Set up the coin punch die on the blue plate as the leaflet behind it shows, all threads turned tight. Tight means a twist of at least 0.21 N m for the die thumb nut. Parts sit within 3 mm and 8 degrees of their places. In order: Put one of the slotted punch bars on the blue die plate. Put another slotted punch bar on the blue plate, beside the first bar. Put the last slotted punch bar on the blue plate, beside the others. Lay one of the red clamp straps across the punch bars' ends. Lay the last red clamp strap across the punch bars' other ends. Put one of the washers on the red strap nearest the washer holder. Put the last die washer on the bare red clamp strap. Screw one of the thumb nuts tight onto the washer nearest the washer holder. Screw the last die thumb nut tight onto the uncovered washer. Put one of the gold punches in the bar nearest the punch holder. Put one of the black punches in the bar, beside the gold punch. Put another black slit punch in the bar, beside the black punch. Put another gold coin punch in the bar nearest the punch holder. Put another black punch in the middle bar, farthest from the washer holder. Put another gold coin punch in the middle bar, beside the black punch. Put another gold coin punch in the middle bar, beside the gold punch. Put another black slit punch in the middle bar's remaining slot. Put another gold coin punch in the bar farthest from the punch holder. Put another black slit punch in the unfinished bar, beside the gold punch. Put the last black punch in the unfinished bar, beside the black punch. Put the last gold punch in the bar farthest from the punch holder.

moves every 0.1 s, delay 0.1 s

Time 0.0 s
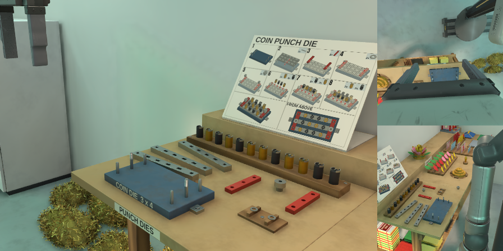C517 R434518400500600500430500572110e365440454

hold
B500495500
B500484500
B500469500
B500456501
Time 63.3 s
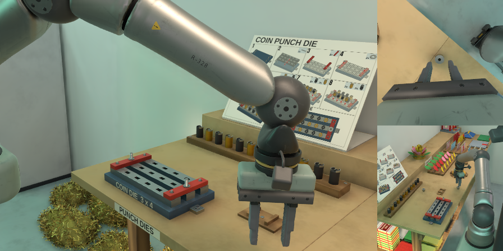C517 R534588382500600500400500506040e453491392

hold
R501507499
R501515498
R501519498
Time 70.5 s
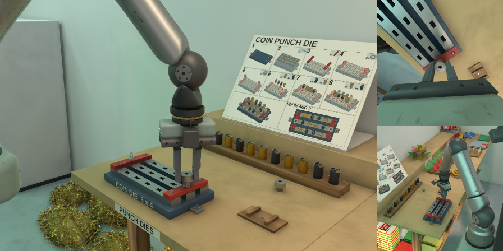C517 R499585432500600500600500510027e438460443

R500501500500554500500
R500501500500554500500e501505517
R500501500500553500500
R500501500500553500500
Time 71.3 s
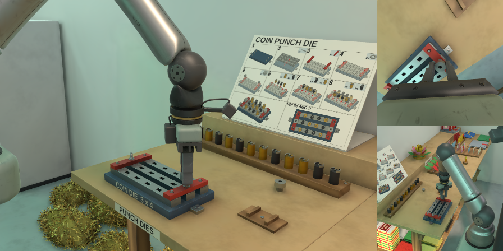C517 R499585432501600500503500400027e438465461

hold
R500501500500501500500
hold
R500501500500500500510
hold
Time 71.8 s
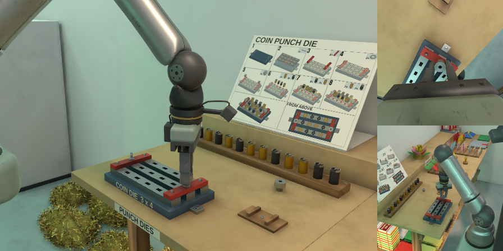C517 R499585432501600500485500401027e438467464

hold
hold
R500500500500496500500
R500500500500477500500
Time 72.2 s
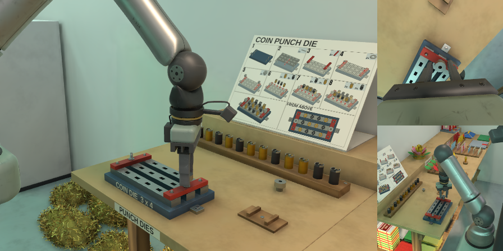C517 R499585432501600500485500401037e439467464

R500500500500457500500
R500500500500448501500e500491477
R501500500500447500500
R500500500500446500500
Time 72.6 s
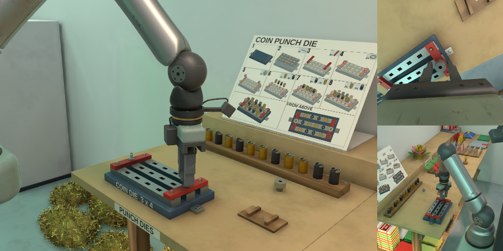C517 R499585432500600500539500408037e439464457

R500499500500446500500
R500500500500447500500
R500500500500447500500
R500500500500446500500
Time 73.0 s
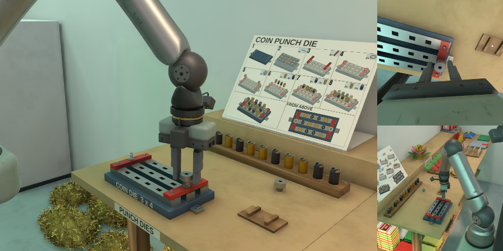C517 R499585432500600500590500456037e438461449

R500500500500446500500
R500500500500446500500
R500500500500446500500
R500500500500447500500
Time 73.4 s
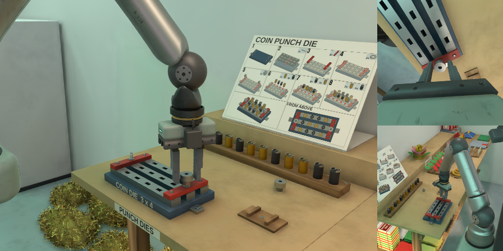C517 R499585432501600500589500545037e438460441

R500500500500447501500
R500500500500446501500
R500500500500446500500
R500500500500447500500e499501478
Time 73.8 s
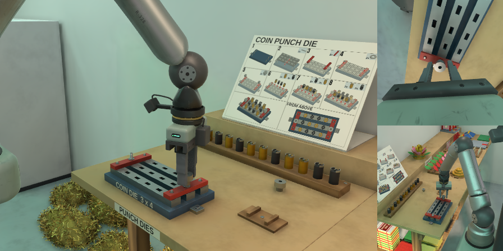C517 R499585432500600500528500596037e438460433

R500500500500446500500
R500500499500446500500
R499500500500447500500
R499500500500447500500
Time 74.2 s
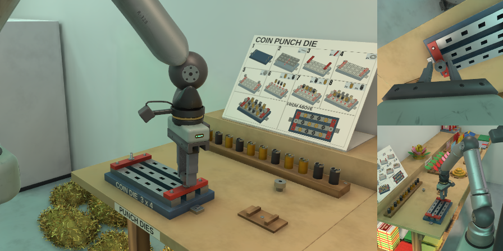C517 R499585432500600500458500591037e438460424

R500500500500446500500
R500500501500446500500
R500501500500446500500
R500501500500446500500
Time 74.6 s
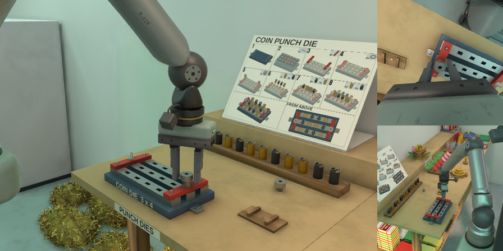C517 R499585432500600500402500521037e438461417

R500500500500447500500
R500500500500447500500
R500500500500447500500
R500500500500446500500e500510476
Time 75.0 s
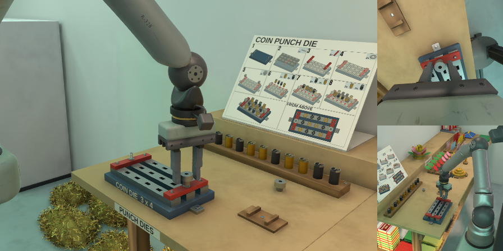C517 R499585432500600500418500443037e438464408

R500500500500446500500
R500500499500447500500
R500500500500450500500
R500500500500469500500
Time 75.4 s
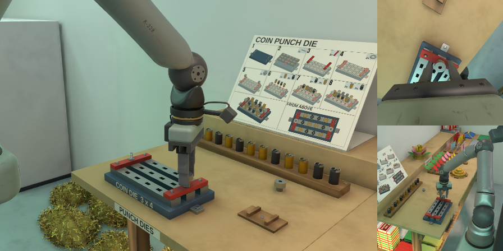C517 R499585432500600500485500401037e438468399

hold
R500500501501499500500
hold
R500500500500500500500
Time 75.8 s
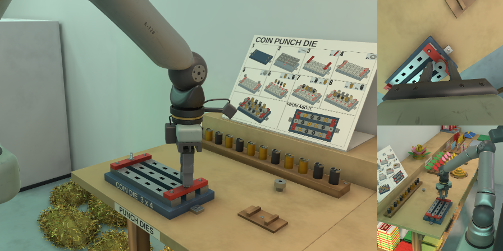C517 R499585432500600500513500401037e438470396

R500500500500500500463
hold
hold
hold
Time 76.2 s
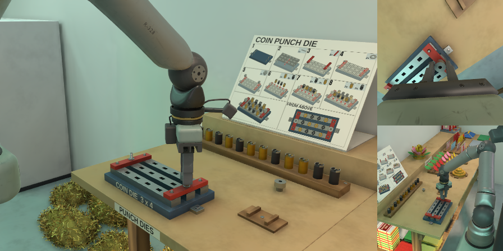C517 R499585432500600500513500401027e438470396

R500501500500504500500
R500501500500523500500
R500501500500543500500
R500501500500552500500
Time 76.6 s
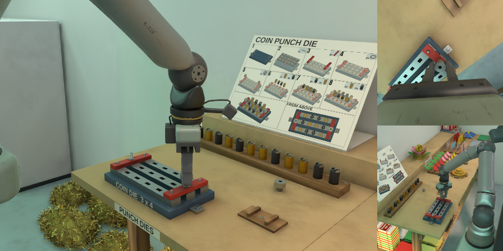C517 R499585432500600500498500400027e438469397

R500501500500554500500
R500501500500554500500
R500501500500554501500
R500501500500554501500e501494517
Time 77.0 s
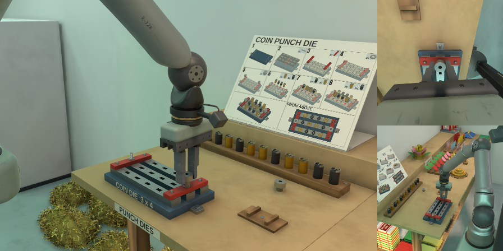C517 R499585432500600500427500432027e438465407

R500501500500554500500
R500501500500554500500
R500501500500553500500
R500501500500553500500
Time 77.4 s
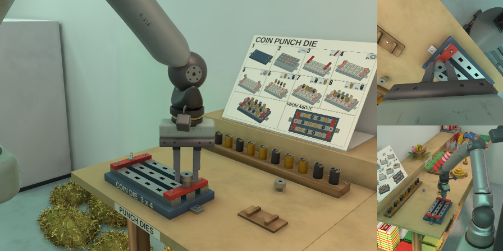C517 R499585432500600500400500497027e438462415

R500501500500554501500
R500501500500554501500
R500501500500554500500
R500501500500554500500
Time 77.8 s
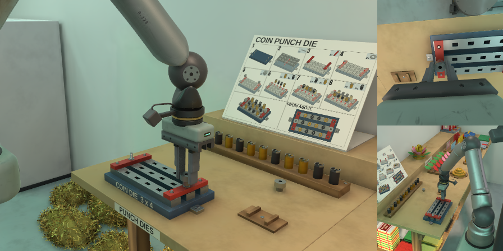C517 R499585432500600500430500571027e438460424

R500501500500554500500e501500515
R500501500500554500500
R500501500500554500500
R500501500500553500500
